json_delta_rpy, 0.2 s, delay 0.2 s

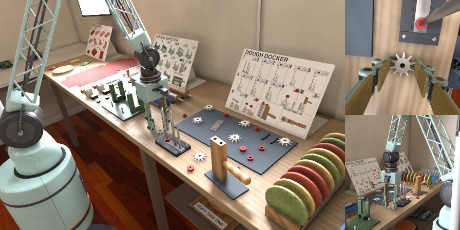R 517 -144 27, 0 0 -100, -100 4 0, 54. Camera -23 -1017 672, 50 71 -50, 76 -63 -13

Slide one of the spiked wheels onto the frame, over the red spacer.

{"arm": {"position": {"x": -1.6, "y": -4.8, "z": 41.4}, "rotation": {"roll": 0.0, "pitch": -0.1, "yaw": 0.5}, "grip": 0.25}}
